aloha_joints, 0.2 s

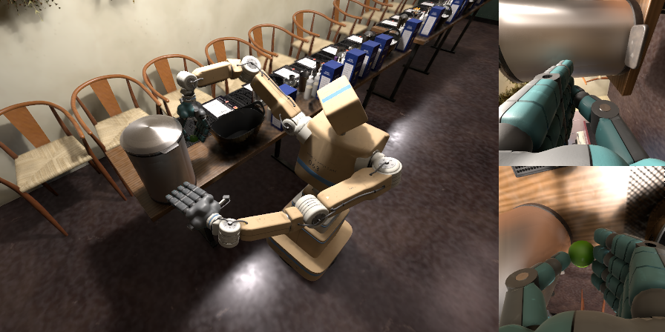R joints 6 125 81 -47 84 7, 467 -557 191, 20 14 -97, -96 22 -16, 36, tips 0 -33 180, 43 29 184, 14 29 184, -14 29 184, -43 29 184. L joints 88 -3 28 -95 65 111, 713 -287 177, 6 -98 -18, -1 18 -98, 0, tips 0 -13 181, 43 -24 197, 14 -24 197, -14 -24 197, -43 -24 197. Torso joints 342. Camera 902 283 964, -47 -48 -74, -71 71 -1
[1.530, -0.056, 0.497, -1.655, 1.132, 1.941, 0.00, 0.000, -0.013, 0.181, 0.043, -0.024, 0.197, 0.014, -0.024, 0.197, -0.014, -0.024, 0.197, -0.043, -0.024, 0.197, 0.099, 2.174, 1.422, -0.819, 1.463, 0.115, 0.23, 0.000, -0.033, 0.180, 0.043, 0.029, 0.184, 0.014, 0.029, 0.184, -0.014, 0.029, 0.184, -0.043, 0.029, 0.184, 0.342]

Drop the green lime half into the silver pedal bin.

[1.530, -0.056, 0.496, -1.655, 1.132, 1.941, 0.00, 0.000, -0.042, 0.158, 0.043, -0.014, 0.195, 0.014, -0.016, 0.196, -0.014, -0.016, 0.196, -0.043, -0.014, 0.195, 0.219, 2.153, 1.341, -0.796, 1.534, 0.182, 0.14, 0.000, -0.030, 0.179, 0.043, 0.027, 0.182, 0.014, 0.027, 0.182, -0.014, 0.027, 0.182, -0.043, 0.027, 0.182, 0.342]
